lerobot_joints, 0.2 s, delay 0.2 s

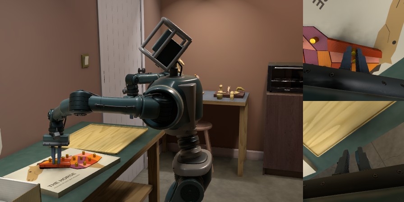R joints 100 74 -89 137 99 -95 -88, 302 -264 161, -1 -1 -100, -48 -88 1, 22. L joints 100 29 -118 79 -82 73 155, 542 196 55, 2 11 -99, 96 28 5, 12. Torso joints 425. Base. Camera -208 1517 616, 22 -96 -20, -98 -22 -2
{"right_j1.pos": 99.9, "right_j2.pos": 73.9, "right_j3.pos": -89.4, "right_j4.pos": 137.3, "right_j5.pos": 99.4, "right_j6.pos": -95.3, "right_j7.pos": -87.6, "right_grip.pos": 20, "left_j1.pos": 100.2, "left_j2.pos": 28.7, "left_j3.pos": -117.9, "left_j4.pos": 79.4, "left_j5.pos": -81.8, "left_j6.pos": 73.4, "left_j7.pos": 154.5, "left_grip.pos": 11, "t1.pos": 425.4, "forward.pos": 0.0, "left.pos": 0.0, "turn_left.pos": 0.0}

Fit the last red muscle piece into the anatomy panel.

{"right_j1.pos": 99.9, "right_j2.pos": 74.0, "right_j3.pos": -89.4, "right_j4.pos": 137.3, "right_j5.pos": 99.4, "right_j6.pos": -95.3, "right_j7.pos": -87.6, "right_grip.pos": 20, "left_j1.pos": 98.7, "left_j2.pos": 30.7, "left_j3.pos": -116.2, "left_j4.pos": 79.1, "left_j5.pos": -79.9, "left_j6.pos": 71.5, "left_j7.pos": 151.8, "left_grip.pos": 0, "t1.pos": 425.4, "forward.pos": 0.0, "left.pos": 0.0, "turn_left.pos": 0.0}
